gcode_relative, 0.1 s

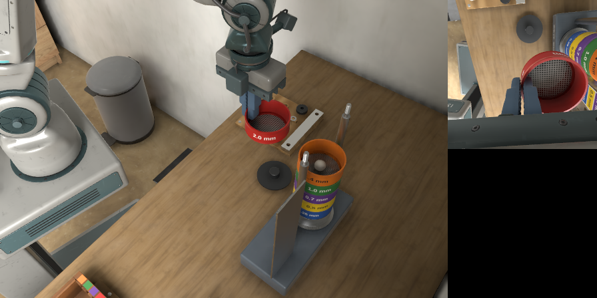R 386 -294 260, 0 0 -100, 22 -98 0, 4. Base. Camera 58 -698 822, 33 51 -79, 80 -60 -5

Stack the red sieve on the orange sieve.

G91 G1 X3.1 Y-7.9 Z4.1 A0.0 B0.0 C0.0 S0.4
